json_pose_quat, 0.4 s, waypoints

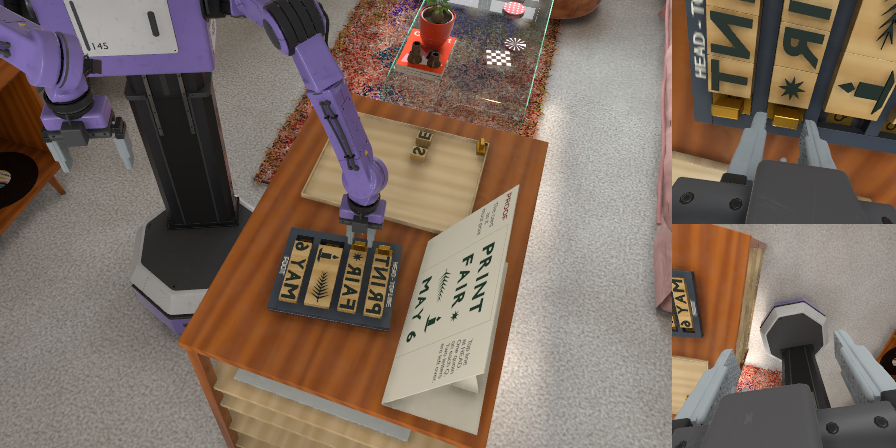R 490 0 412, 0 0 -100, 0 -100 0, 94. L 430 475 56, 0 0 -100, -27 -96 0, 34. Base. Camera 1227 340 1156, -61 6 -79, 8 100 1
{"right": {"position": [0.490, 0.000, 0.412], "rotation": [0.000, 1.000, -0.001, 0.000], "gripper": 0.094}, "left": {"position": [0.430, 0.475, 0.056], "rotation": [0.001, -0.991, 0.136, 0.000], "gripper": 0.034}, "base": [0.000, 0.000, 0.000]}

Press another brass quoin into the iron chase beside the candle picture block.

{"right": {"position": [0.489, -0.001, 0.412]}, "left": {"position": [0.375, 0.478, 0.084], "rotation": [0.002, -0.987, 0.163, -0.001], "gripper": 0.038}}
